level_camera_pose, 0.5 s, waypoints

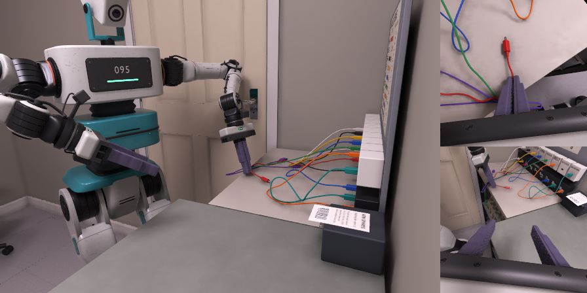R -189 227 660, 72 54 43, 51 0 -86, 80. L 86 371 978, 22 93 -30, -81 0 -59, 3. Base. Camera 1193, -1 27 96, 100 4 0
R453557415572554543551500414080 L521593494522593470419500441003 B500500500

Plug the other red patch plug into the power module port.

L521593495522593470420500441028
